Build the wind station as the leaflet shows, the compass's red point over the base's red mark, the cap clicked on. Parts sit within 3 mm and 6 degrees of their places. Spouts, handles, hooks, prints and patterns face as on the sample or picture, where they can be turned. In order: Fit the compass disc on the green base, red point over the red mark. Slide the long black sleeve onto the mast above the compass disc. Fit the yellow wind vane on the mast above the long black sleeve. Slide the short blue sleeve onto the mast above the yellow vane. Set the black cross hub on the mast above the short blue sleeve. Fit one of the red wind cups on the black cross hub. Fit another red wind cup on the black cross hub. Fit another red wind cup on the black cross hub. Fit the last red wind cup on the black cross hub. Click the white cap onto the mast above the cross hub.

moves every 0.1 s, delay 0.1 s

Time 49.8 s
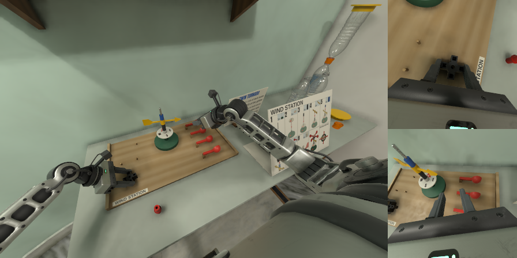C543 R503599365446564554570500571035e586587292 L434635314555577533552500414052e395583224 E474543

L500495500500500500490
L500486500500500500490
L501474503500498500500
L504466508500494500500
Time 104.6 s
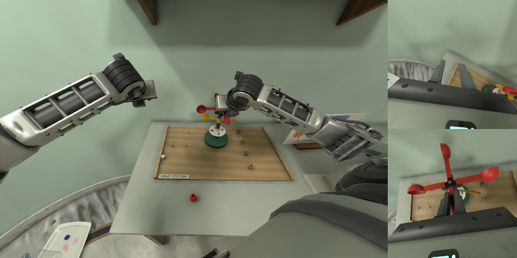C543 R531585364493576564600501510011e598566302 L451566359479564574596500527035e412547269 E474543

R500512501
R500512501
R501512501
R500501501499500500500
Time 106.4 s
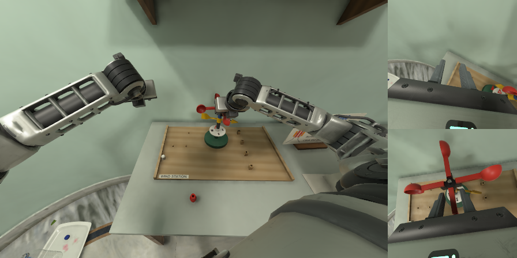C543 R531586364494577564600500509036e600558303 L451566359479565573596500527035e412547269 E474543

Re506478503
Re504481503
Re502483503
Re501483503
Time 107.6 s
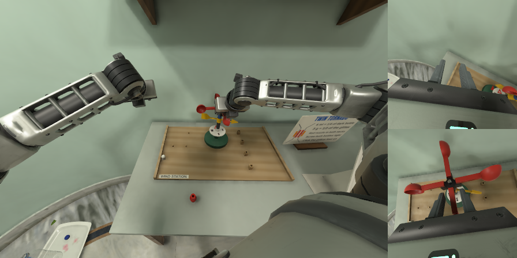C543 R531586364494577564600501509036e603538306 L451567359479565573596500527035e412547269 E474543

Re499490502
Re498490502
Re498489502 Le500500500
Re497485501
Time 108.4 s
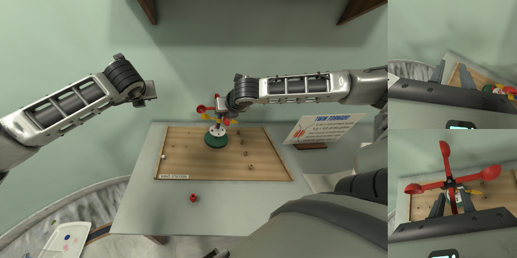C543 R531586364493577564600501509036e602528307 L451567359479565573596500527035e412547269 E474543

R500490499e499492499
R499480497500499499500e502497497
R495469492500496499500e504496495
R489463487500493500500
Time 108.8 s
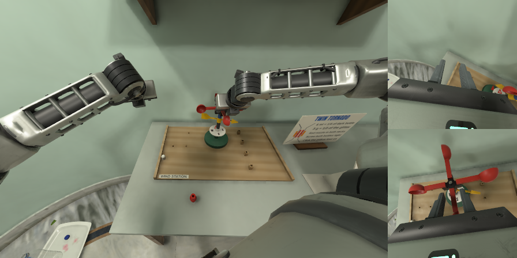C543 R531580363493577563599500511036e602525305 L451567359479565573596500527035e412547269 E474543

R481468482500488500500
R475479480500485500500
R473493482500483500500
R472505485500482500500
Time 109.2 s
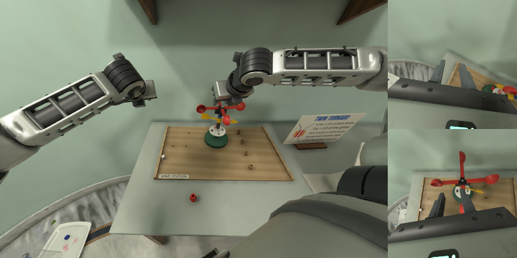C543 R522568355481577561596500530036e602523305 L451566359479565573596500527035e412547269 E474543

R472513489500483500500
R472519491500483500500
R472525492500482500500
R473528493500482500500e488499511
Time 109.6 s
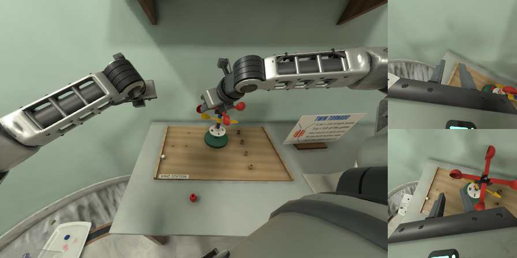C543 R509575350466577554584500554036e598523309 L451567359479565573596500527035e412547269 E474543

R473530494500483501500
R473531494500483501500
R473532494500483500500
R473531494500483500500
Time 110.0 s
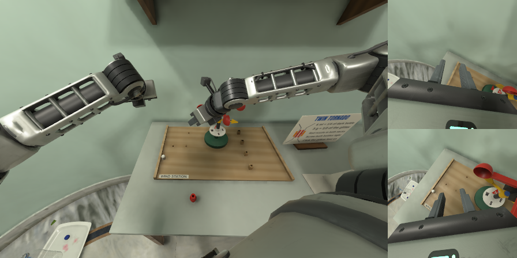C543 R497588347453577543567500574036e590524316 L451567359479565573596500527035e412547269 E474543

R473531494500483500500
R473532494500483500500
R473532494500483500500
R473531494500483501500
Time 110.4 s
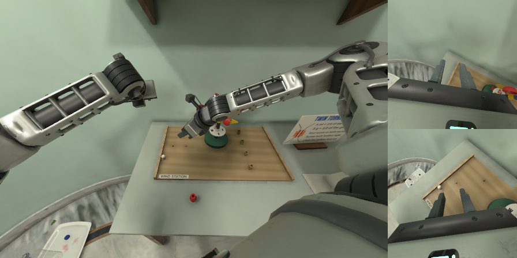C543 R485602345443577529545500589036e578528322 L451567359479565573596500527035e412547269 E474543

R474531494500482501500
R474531494500482500500
R473531494499483500500
R475527495500485500500
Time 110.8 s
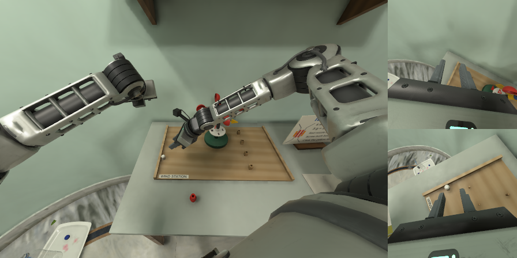C543 R473617342437577512519500598036e558527328 L451567359479565573596500527035e412547269 E474543

R483517498501490501500e457492501
R491510498500494500500e483503500
R495508498500496500500e493508501
R493507498500496500500e493508501
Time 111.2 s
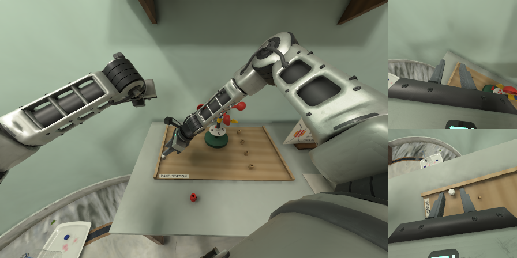C543 R467623341436577504505500600036e546526328 L451566359479565573596500527035e412547269 E474543

R494507498500497500500
R497505499500498500500
hold
hold
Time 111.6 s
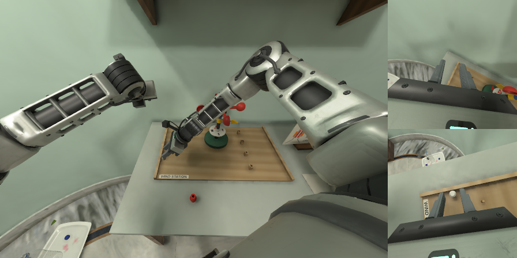C543 R465627340436577501501500600036e544529328 L451567359479565573596500527035e412547269 E474543

hold
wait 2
R497506500
R495512499
R495514499
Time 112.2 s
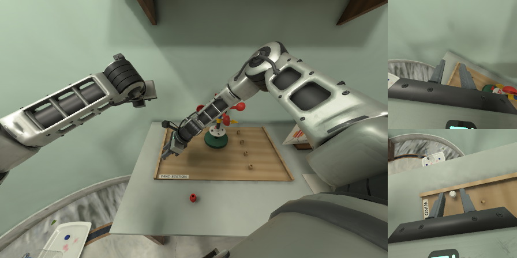C543 R464628340436577501501500600036e543531328 L451567359479565573596500527035e412547269 E474543

R495513499
R496511499
R497508499
R499504500
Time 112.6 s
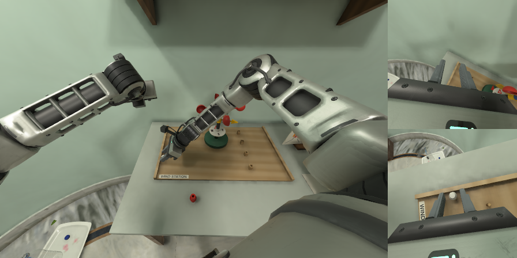C543 R462634340436577501501500600036e541536328 L451567359479565573596500527035e412547269 E474543

hold
hold
hold
R500500500500500500464
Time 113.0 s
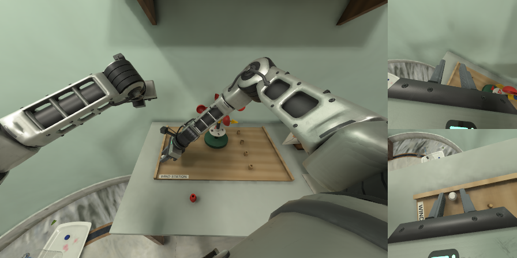C543 R462634340436577501501500600036e541536328 L451567359479565573596500527035e412547269 E474543

hold
hold
hold
R500495500
R500485500
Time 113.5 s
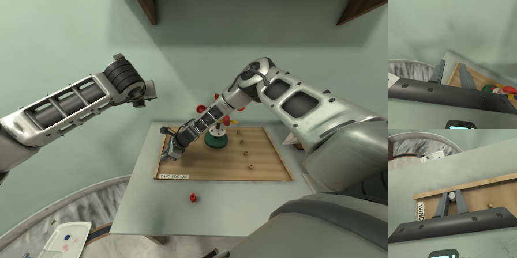C543 R462634339436577501501500600018e541536328 L451567359479565573596500527035e412547269 E474543

R503476501
R507470503500501500500
R511468503e514472498
R515472504500502500500e521479498
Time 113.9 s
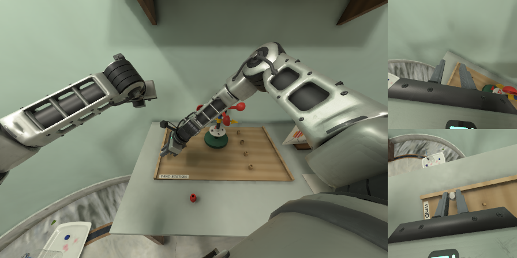C543 R464623340436577502502500600018e545524328 L451567359479565573596500527035e412547269 E474543

R519477505499503500500e526483497
R520479506499503500500e527485496
R523478506500503499500e528487495
R526474507500504499500e535486492
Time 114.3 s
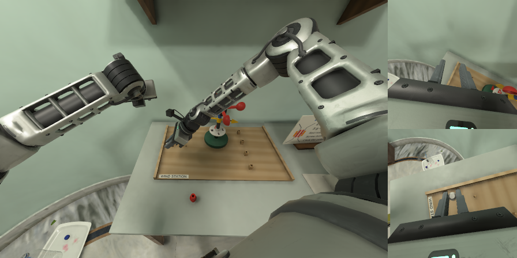C543 R472612342436577504506500600018e557517326 L451566359479565573596500527035e412547269 E474543

R529470509500505500500e540487489
R532467509500505500500e545489485
R534465509500505500500e547492481
R535465510500505500500e547497478
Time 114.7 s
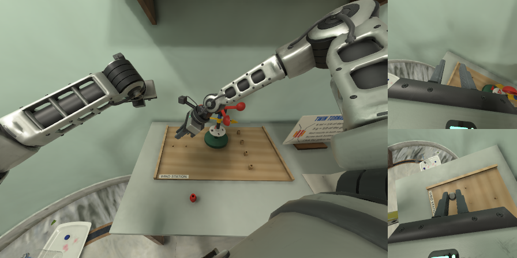C543 R486598346436577509513500599018e577512320 L451567359479565573596500527035e412547269 E474543

R536466510499505500500e547505476
R537467512499506500500e546516475
R539470514500507499500e543523474
R541475517500508499500e538527474
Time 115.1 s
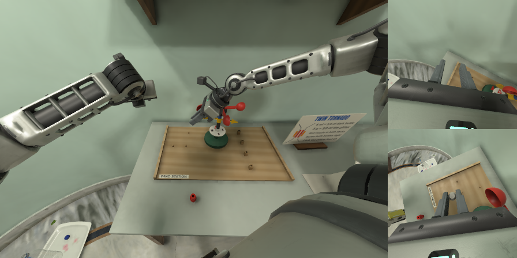C543 R502583351437576514522500598018e597518308 L451567359479565573596500527035e412547269 E474543

R542480519500510500500e529528477
R544487522500512500500e524526478
R544493523500512500500e518523482
R540499522500512500500e512515485
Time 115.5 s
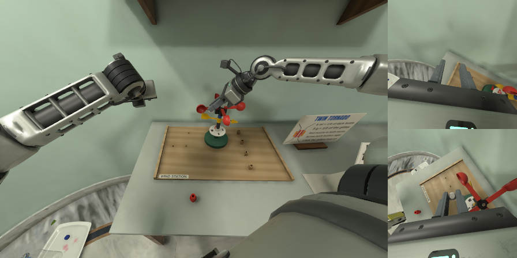C543 R521575360440577524537500593018e609529298 L451566359479565573596500527035e412547269 E474543

R533503520500511499500
R522503514500507499500
R512503508500504500500
R505502505
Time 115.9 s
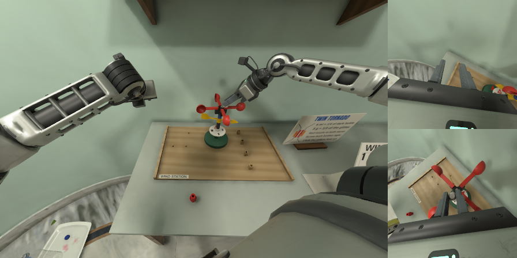C543 R534576367444577531549500587018e611532295 L451567359479565573596500527035e412547269 E474543

R502501502500501500500
hold
hold
hold
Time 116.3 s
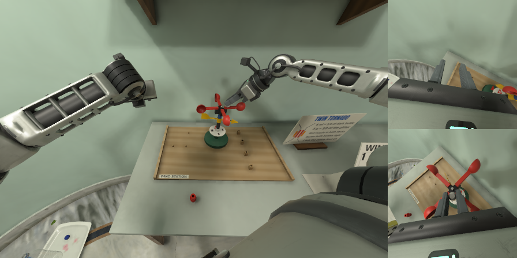C543 R535577368445577532551500586018e611532295 L451567359479565573596500527035e412547269 E474543

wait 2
R492500504
R485502508
R486504508
R491506506
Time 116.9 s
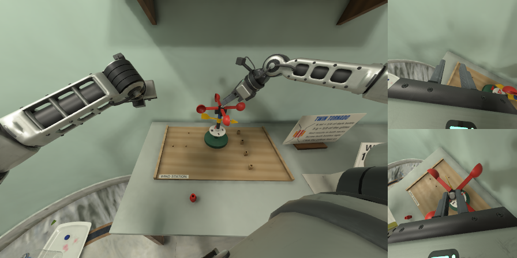C543 R530577370445577532551500586018e608529299 L451567359479565573596500527035e412547269 E474543

R496506503
R499506501
R500506500
R500508500
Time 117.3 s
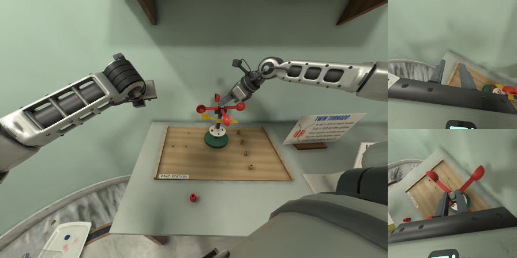C543 R529579372444576533551500586018e607529301 L451567359479564574596500527035e412547269 E474543

hold
R501508499
hold
hold
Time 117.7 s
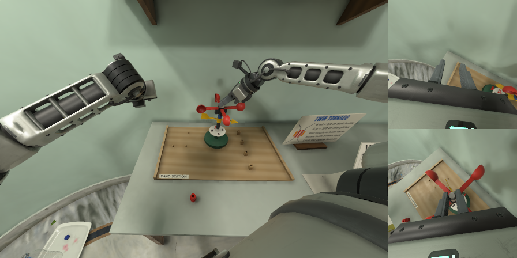C543 R529581371445577533551500586018e607529300 L451567359479565573596500527035e412547269 E474543

R500500499500500500513
hold
R500500500
hold
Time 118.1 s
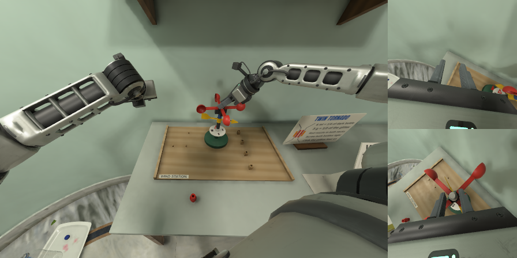C543 R529581371445577532551500586031e607530300 L451567359479565573596500527035e412547269 E474543

hold
R500497500499500498500
R500494501497500495500
R499491501496500493500
R499490501495500491500
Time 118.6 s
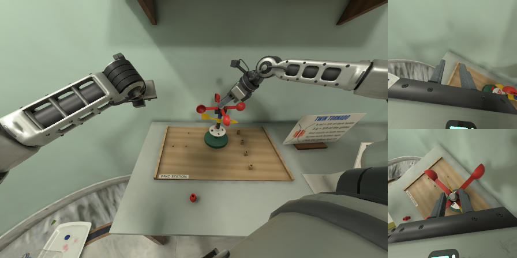C543 R529579371450581530551500586031e605527302 L451567359479565573596500527035e412547269 E474543

R500491501496500492500
R500493500497500495500
R500496500
hold
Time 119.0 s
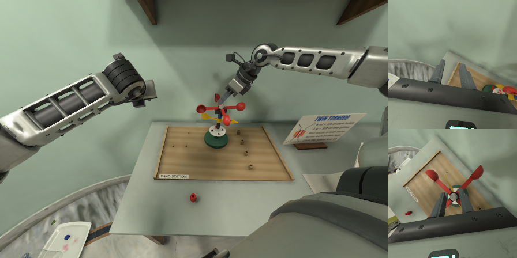C543 R529576372457586526551500586031e602524305 L451567359479565573596500527035e412547269 E474543

hold
hold
R500501500500500499469
hold
hold
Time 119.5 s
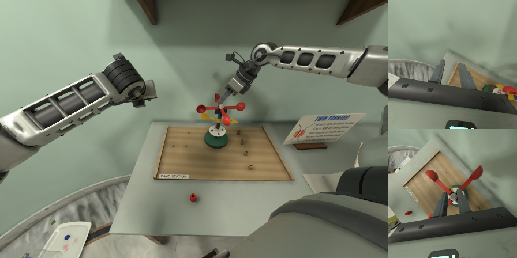C543 R529576372457587526551500586000e602524306 L451567359479565573596500527035e412547269 E474543

hold
R500501500
R499503500
R500505500
R500506500
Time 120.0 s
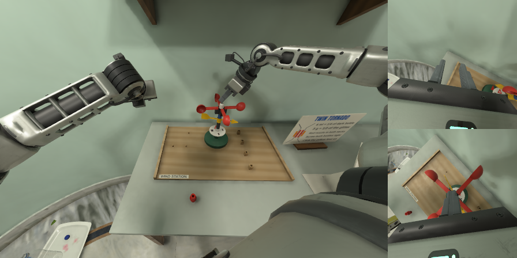C543 R529577372457587526551500586000e602524306 L451567359479565573596500527035e412547269 E474543

R500506500
R500508499
R500510499
R501512499
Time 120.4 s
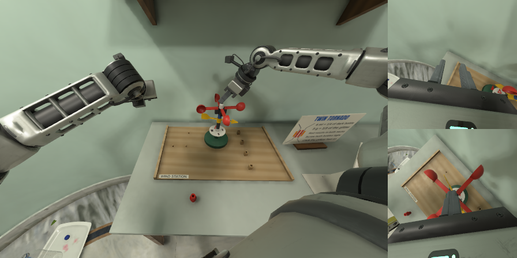C543 R529577372457586527551499586000e602525306 L451567359479564574596500527035e412547269 E474543

R501514500
R501516499
R501519499
R501521499
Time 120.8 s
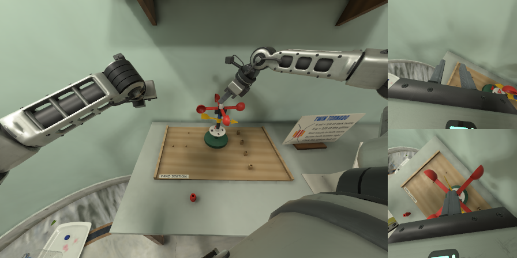C543 R529578373456585528551498586000e602525306 L451566359479564574596500527035e412547270 E474543

R501524499
R501526499
R500502503499500500500
hold
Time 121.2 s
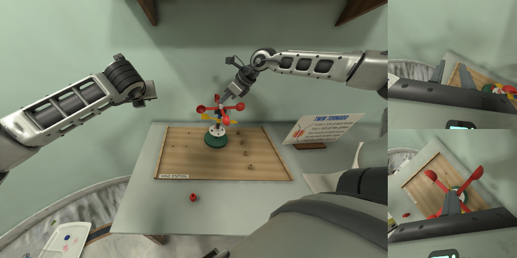C543 R529578373456585529551498586000e603526306 L451566359479564574596500527035e412548270 E474543

hold
hold
hold
hold
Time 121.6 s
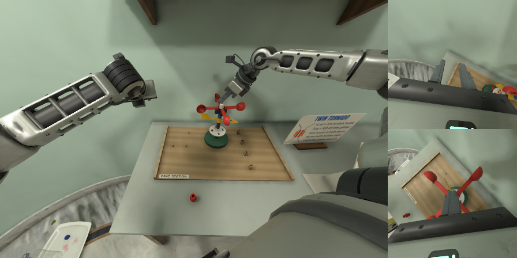C543 R528577373455585528551498586000e603526305 L451566359479565573596500527035e412547269 E474543

R503495498500500500540
R507486497500500500540
R517478500500500500540
R527476503499500500520
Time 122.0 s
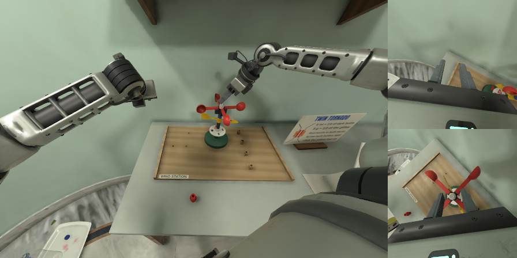C543 R532572372456585528551498586058e605526303 L451567359479565573596500527035e412547269 E474543

R535479507
R538484509
R531489508
R522493506499500500500
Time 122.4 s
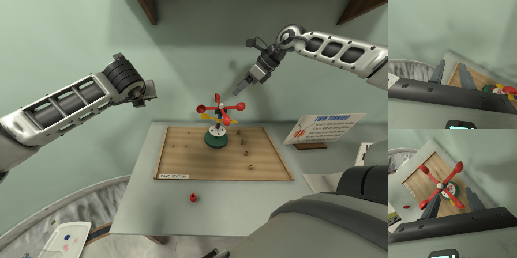C543 R547565375455585527551499586060e608528299 L451567359479565573596500527035e412547269 E474543

R513495504
R507498502
R503499501
hold
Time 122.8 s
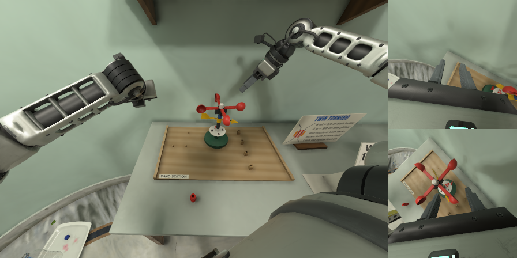C543 R551563376455585527551500586060e608528299 L451567359479565573596500527035e412547269 E474543

hold
hold
hold
hold
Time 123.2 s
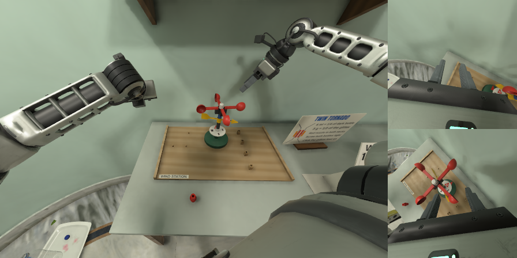C543 R551563377455585527551500586060e608528299 L451567359479565573596500527035e412547269 E474543

hold
hold
hold
hold
